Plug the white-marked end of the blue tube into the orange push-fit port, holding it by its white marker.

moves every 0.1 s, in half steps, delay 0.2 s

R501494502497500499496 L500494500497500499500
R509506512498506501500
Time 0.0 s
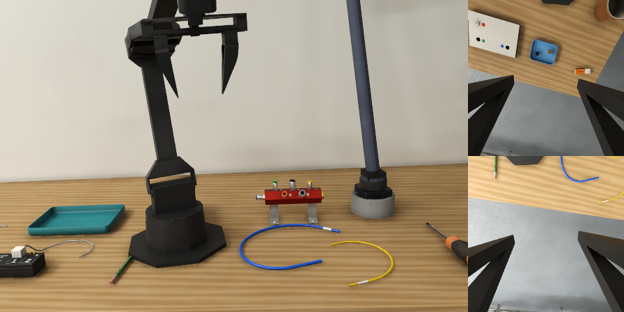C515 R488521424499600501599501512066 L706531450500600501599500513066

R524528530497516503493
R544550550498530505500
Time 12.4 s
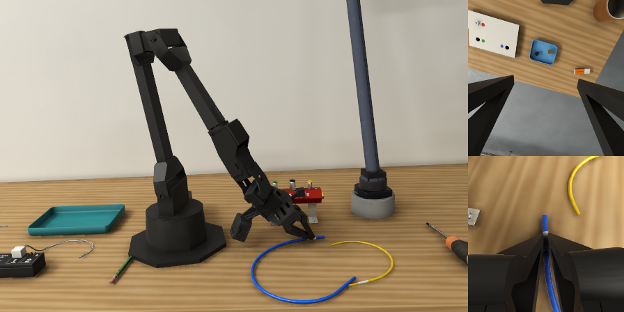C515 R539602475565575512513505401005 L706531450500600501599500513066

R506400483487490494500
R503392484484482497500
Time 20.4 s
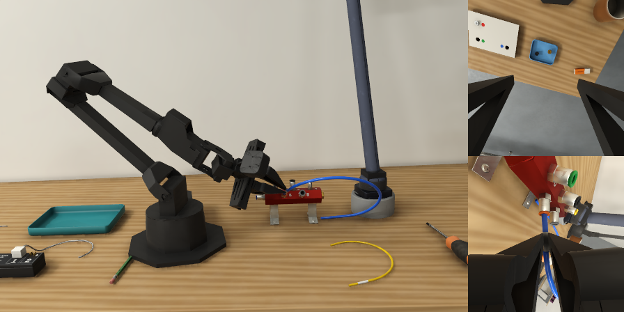C515 R527585490582550527533419549005 L706531450500600501599500512066

hold
R498502511504496500500
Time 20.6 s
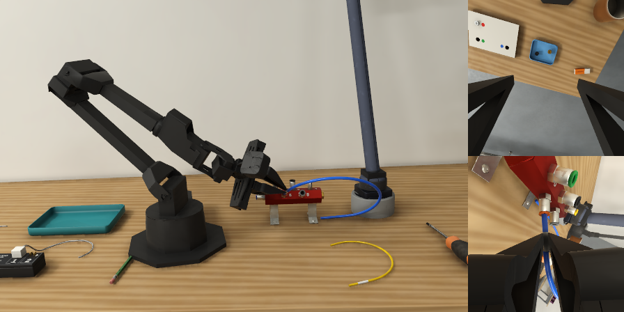C515 R527585490582550527533419549005 L706531450500600501599500512066

R495508515507496502500
R492510520507494502500
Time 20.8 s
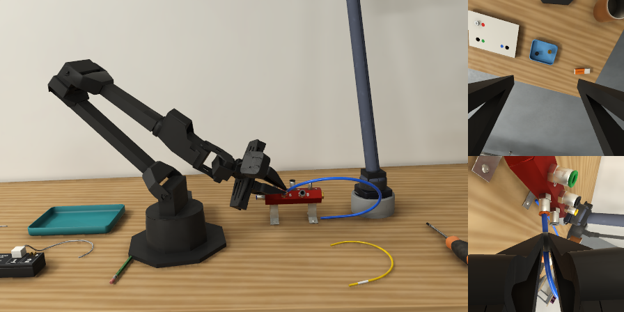C515 R527585490582550527533419548005 L706531450500600501599500512066

R493510522505492502500
R491512529503490503500
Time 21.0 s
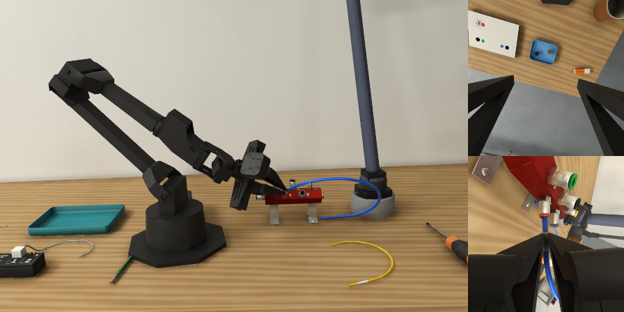C515 R527585490582550528534418547005 L706531450500600501599500512066

R489514534503486503500
R489516538
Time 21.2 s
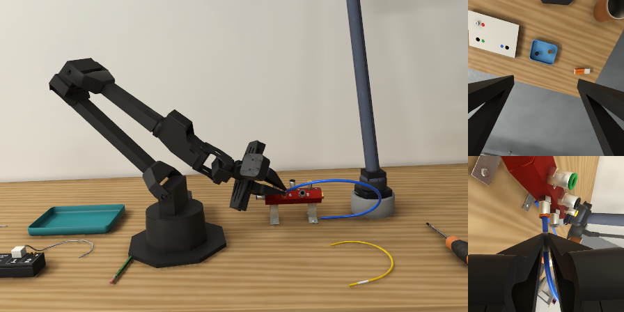C515 R527585490582549528533418546005 L706531450500600501599500512066

R485516540502482506500
R485516540
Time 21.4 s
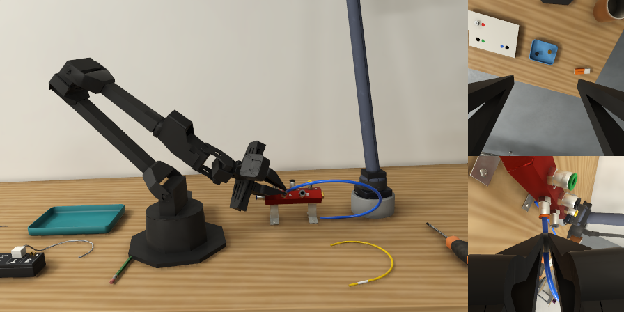C515 R527585490583549528533418546005 L706531450500600501599500512066

hold
hold
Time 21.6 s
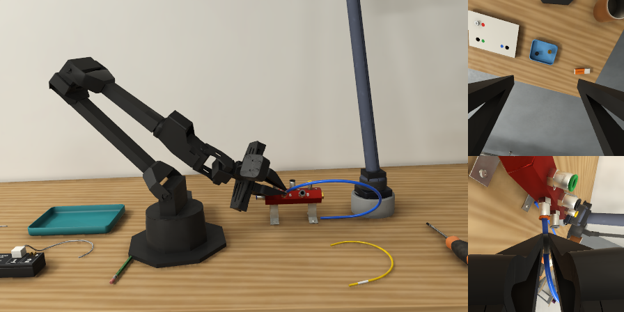C515 R527585490583549527533418546005 L706531450500600501599500512066

hold
R490504531499484503500
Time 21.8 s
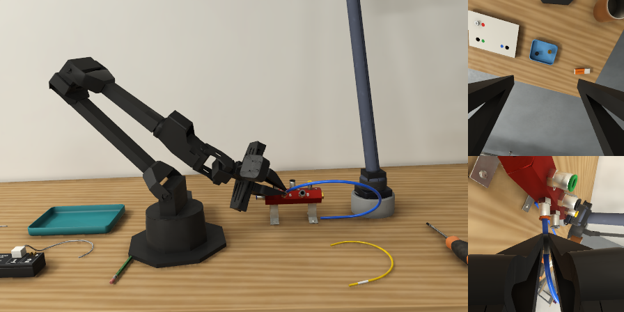C515 R527585490583549527533418546005 L706531450500600501599500512066

R496492523497486499500
R495492517497490499500
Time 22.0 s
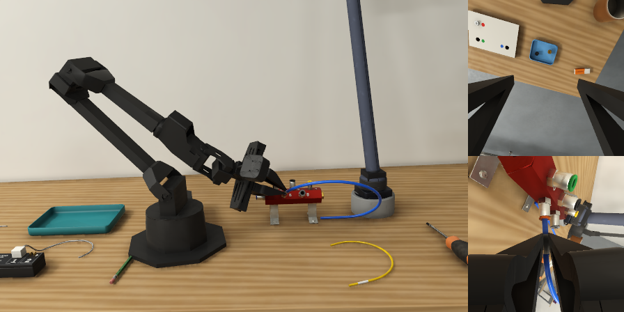C515 R527585491583549528534417545005 L706531450500600501599500512066

R497494510
R497500510500494500500
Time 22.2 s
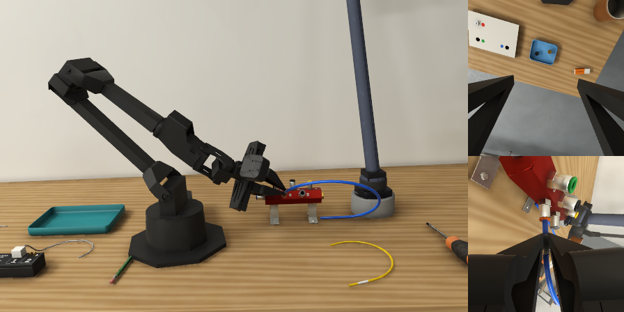C515 R527585491582549528533418546005 L706531450500600501599500512066

R497504510
R503500509
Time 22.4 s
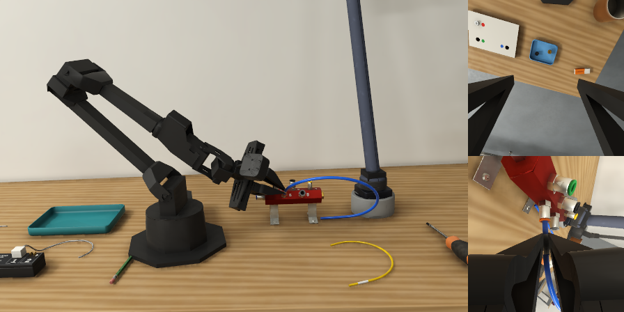C515 R526585491582550529533418547005 L706531450500600501599500512066

R507496508500496500500
R507490508499496498500
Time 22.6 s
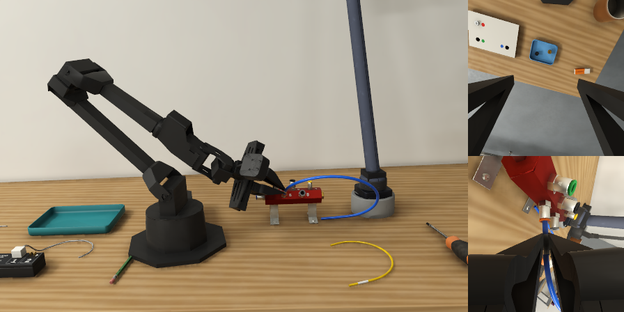C515 R527585491582549529533418547005 L706531450500600501599500512066

R505488509497494497500
R500494511
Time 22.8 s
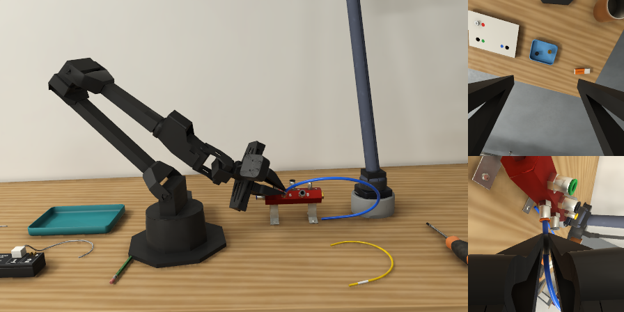C515 R527586491582549529533418546004 L706531450500600501599500512066

R497500514497494499500
R495506515500494500500
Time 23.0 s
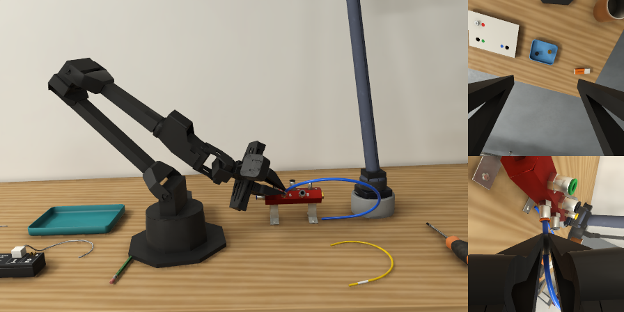C515 R527586491582550529533418547004 L706531450500600501599500512066

R492510518501494504500
R492512520
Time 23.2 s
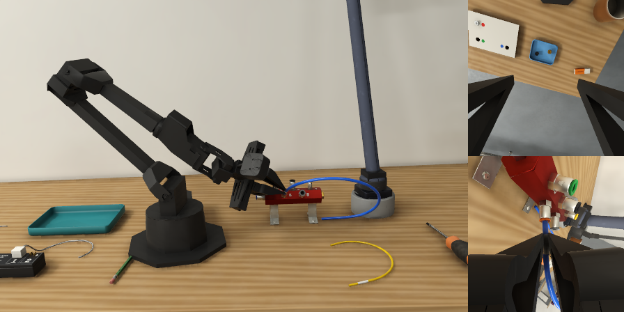C515 R527586491582550528533419547004 L706531450500600501599500512066

R491512522
R491512522501490504500
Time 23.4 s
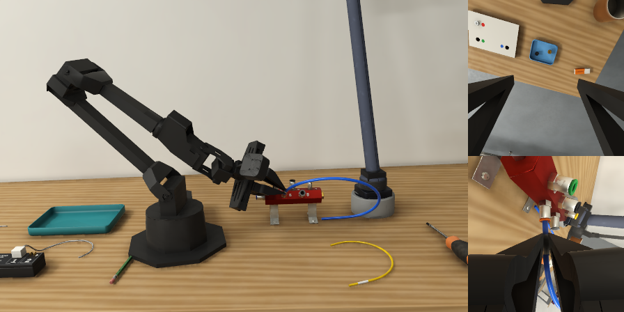C515 R527586491582550528534418547005 L706531450500600501599500512066

hold
hold
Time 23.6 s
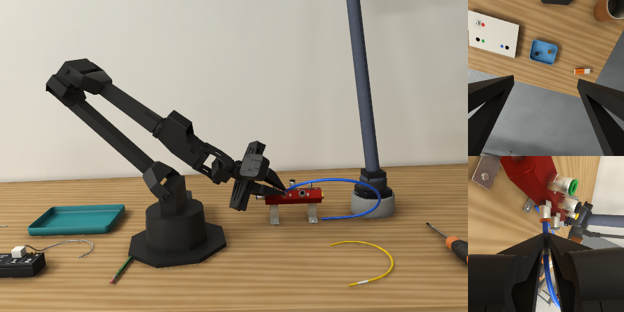C515 R527586491583550527534418546005 L706531450500600501599500512066

hold
hold
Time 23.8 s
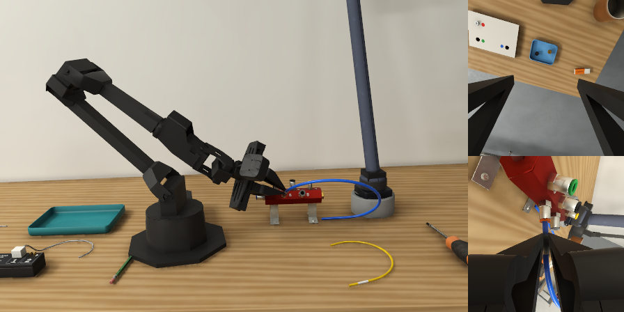C515 R527586491583550527534418546005 L706531450500600501599500512066

R490512525
R490512525502488506500
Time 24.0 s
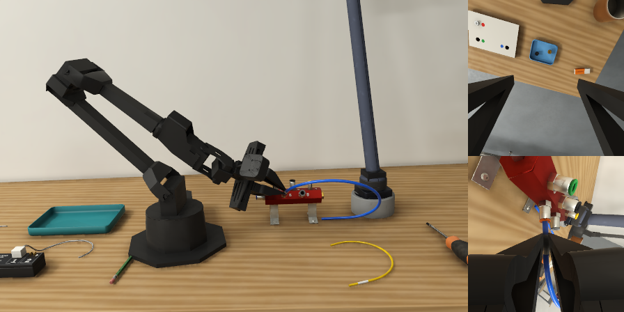C515 R527586491583550527534418546005 L706531450500600501599500512066

R490514529502486506500
R486516533500484506500
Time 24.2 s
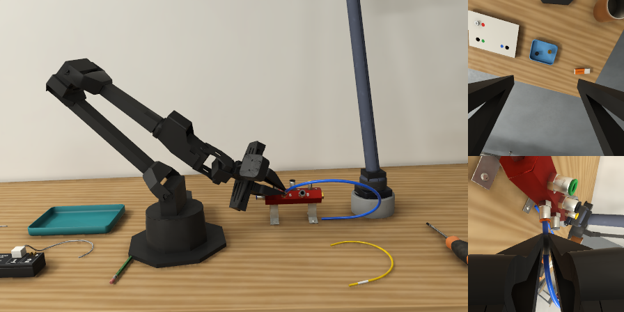C515 R527586491583549527534418546005 L706531450500600501599500512066

R485516535
R486518537
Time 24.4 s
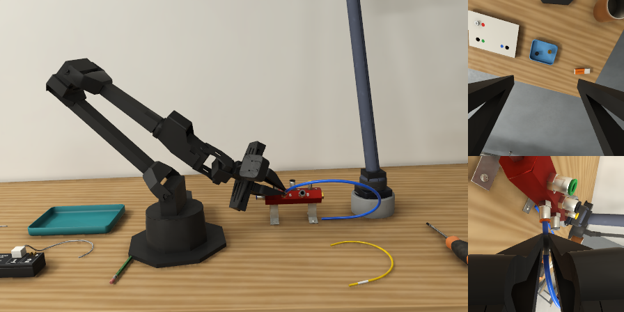C515 R527586491583549527534418546005 L706531450500600501599500512066

R486516537500482504500
hold
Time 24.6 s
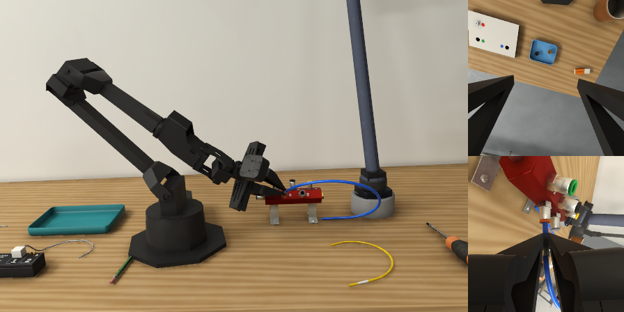C515 R527586491583550527535418545005 L706531450500600501599500512066

R483516536
R483516536500482506500
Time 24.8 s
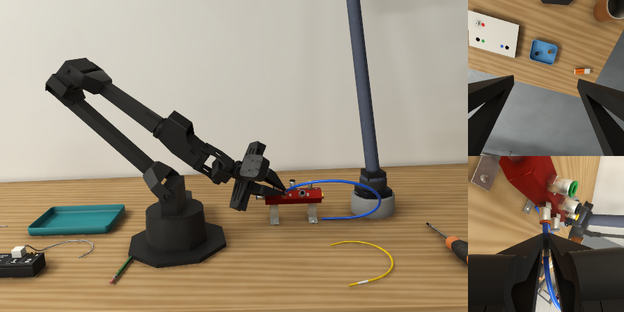C515 R527586491583550527534418546005 L706531450500600501599500512066

hold
hold
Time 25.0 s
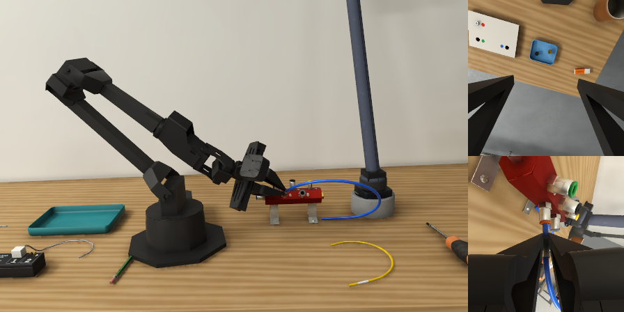C515 R527586492582550527534418546005 L706531450500600501599500512066

hold
hold
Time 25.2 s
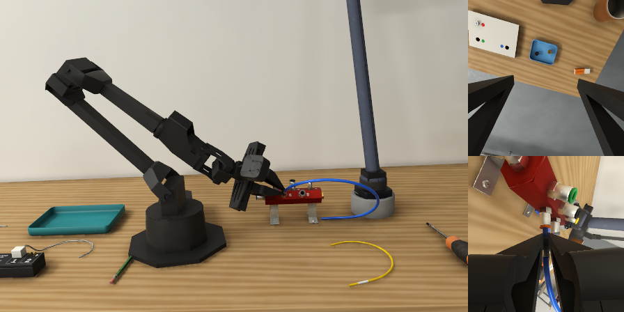C515 R527586493582550528534418546005 L706531450500600501599500512066

hold
R495502515500492500500
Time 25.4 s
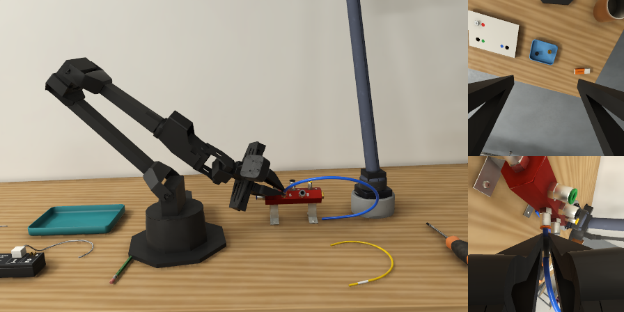C515 R527586493582550528534418546005 L706531450500600501599500512066

R501494504499498498510
R503492501499498498509
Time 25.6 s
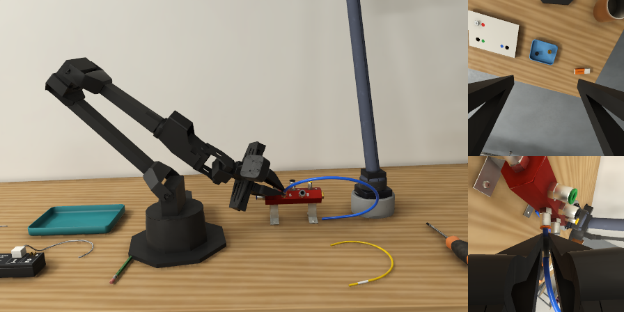C515 R527586493582550529534418546005 L706531450500600501599500512066

hold
hold
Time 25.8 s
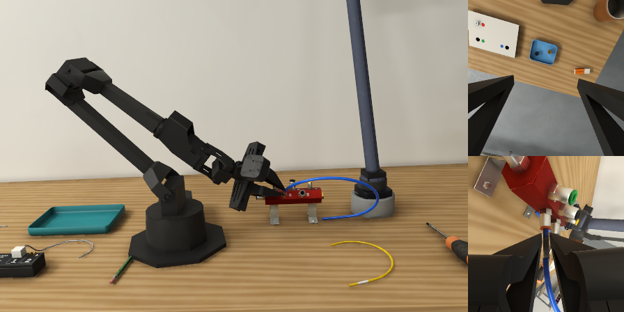C515 R526586493581550529534418546014 L706531450500600501599500512066

R508490497
R516490496504494499500
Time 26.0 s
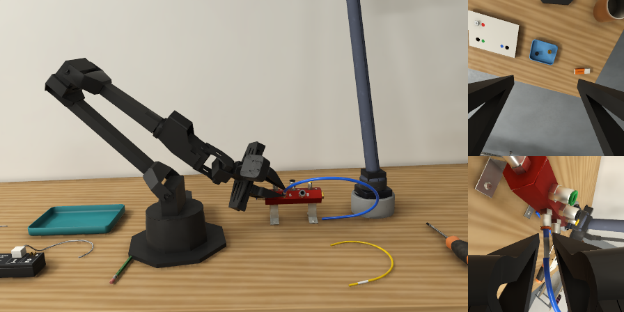C515 R526587493581551529534418547014 L706531450500600501599500512066

R523492494507490502500
R528492490510486503500
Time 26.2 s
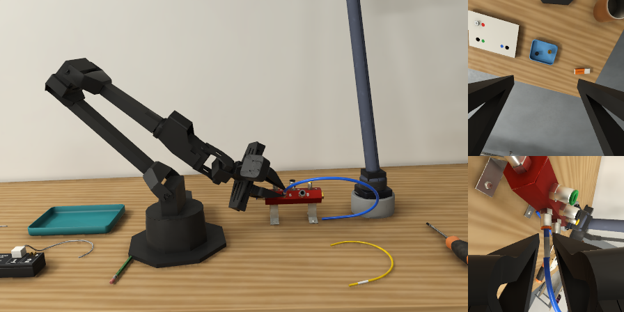C515 R527587493580551531534418546014 L706531450500600501599500512066

R526492490510488503500
R521492494507490502500
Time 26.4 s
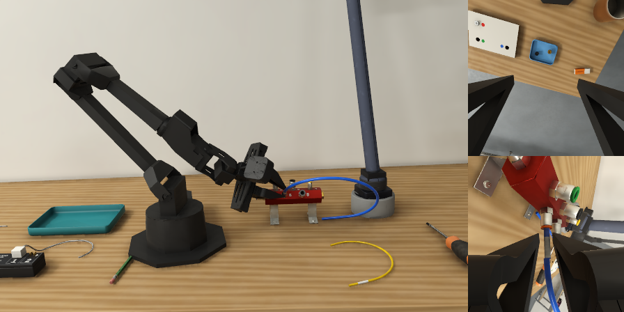C515 R528587492579552533534418545014 L706531450500600501599500512066

hold
hold
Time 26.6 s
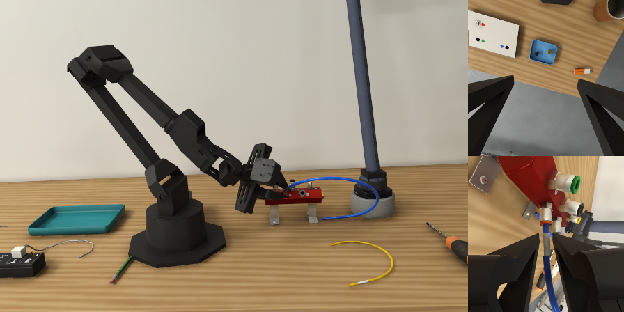C515 R530587492577552538535417544014 L706531450500600501599500512066

hold
hold
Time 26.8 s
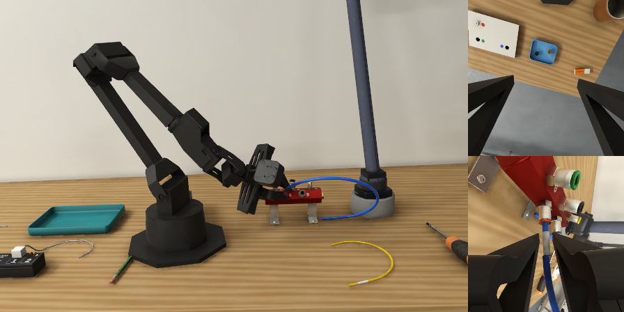C515 R530587492576552538535417544014 L706531450500600501599500512066

R509488497499500496486
hold
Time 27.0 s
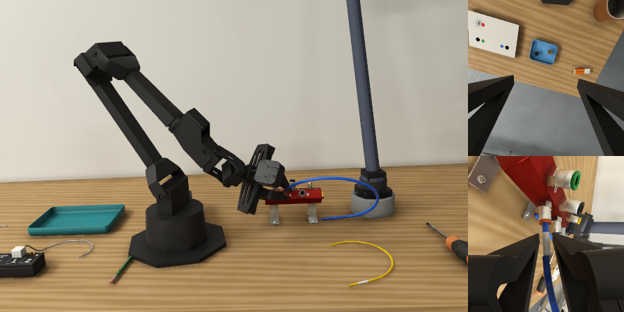C515 R530587492576552538535417544014 L706531450500600501599500512066

hold
hold
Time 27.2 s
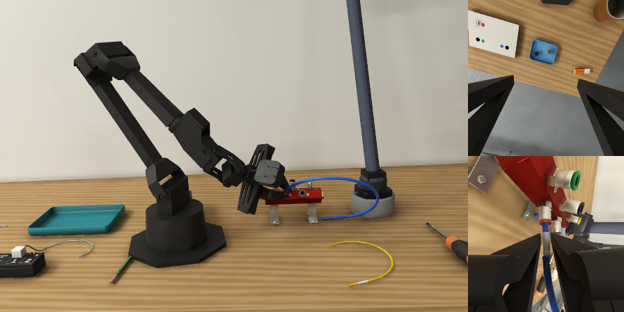C515 R530587492576552539535417543003 L706531450500600501599500512066

R508490497499498496500
R497498514502492499500
